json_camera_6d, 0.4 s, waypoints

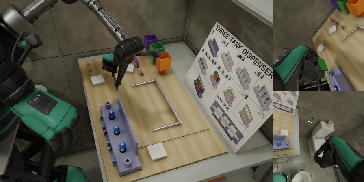R -144 101 491, -1 73 68, 95 22 -22, 0, tips 15 37 123, 18 49 125, 7 44 68, -10 41 61, -22 40 55. L -79 -45 885, -22 76 61, 30 65 -70, 29, tips 15 -17 124, 15 -77 125, 6 -45 62, -10 -42 56, -22 -42 51. Base. Camera 729, 0 -73 -68
{"right": {"position": [-0.144, 0.101, 0.491], "rotation": [0.307, -0.648, 0.697, 0.952, 0.215, -0.219], "gripper": 0.000, "thumb": [0.015, 0.037, 0.123], "index": [0.018, 0.049, 0.125], "middle": [0.007, 0.044, 0.068], "ring": [-0.010, 0.041, 0.061], "little": [-0.022, 0.040, 0.055]}, "left": {"position": [-0.079, -0.045, 0.885], "rotation": [0.928, -0.025, 0.372, 0.299, 0.649, -0.700], "gripper": 0.029, "thumb": [0.015, -0.017, 0.124], "index": [0.015, -0.077, 0.125], "middle": [0.006, -0.045, 0.062], "ring": [-0.010, -0.042, 0.056], "little": [-0.022, -0.042, 0.051]}, "base": [0.000, 0.000, 0.000]}

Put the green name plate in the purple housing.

{"right": {"position": [-0.144, 0.101, 0.491], "rotation": [0.307, -0.648, 0.697, 0.952, 0.215, -0.219], "gripper": 0.000, "thumb": [0.015, 0.039, 0.122], "index": [0.017, 0.050, 0.125], "middle": [0.007, 0.044, 0.069], "ring": [-0.010, 0.041, 0.061], "little": [-0.021, 0.040, 0.055]}, "left": {"position": [-0.117, 0.015, 0.834], "rotation": [0.926, -0.020, 0.378, 0.300, 0.646, -0.702], "gripper": 0.014, "thumb": [0.016, -0.027, 0.123], "index": [0.016, -0.067, 0.124], "middle": [0.006, -0.045, 0.063], "ring": [-0.010, -0.042, 0.057], "little": [-0.021, -0.042, 0.051]}, "base": [0.000, 0.000, 0.000]}
